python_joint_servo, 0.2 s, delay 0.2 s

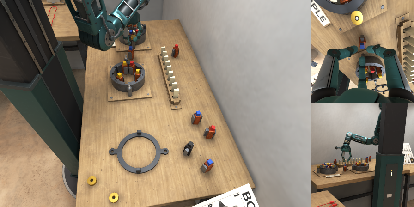R joints -70 4 99 38 -89 112, 136 347 115, 0 0 -100, 78 -62 0, 27, tips 0 -22 153, 19 11 152, -19 11 152. Torso joints 844. Base. Camera 316 -465 665, -3 62 -78, 99 11 5
arm.servo_j([-1.219, 0.071, 1.728, 0.657, -1.546, 1.962])
arm.gripper.move(0.027)
arm.move_thumb(0.000, -0.022, 0.153)
arm.move_index(0.019, 0.011, 0.152)
arm.move_middle(-0.019, 0.011, 0.152)
torso.move(0.844)
base.move(0.000, 0.000, 0.000)

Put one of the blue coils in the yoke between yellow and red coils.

arm.servo_j([-1.216, 0.067, 1.640, 0.661, -1.474, 1.905])
arm.move_thumb(0.000, -0.021, 0.152)
arm.move_index(0.018, 0.011, 0.152)
arm.move_middle(-0.020, 0.011, 0.152)
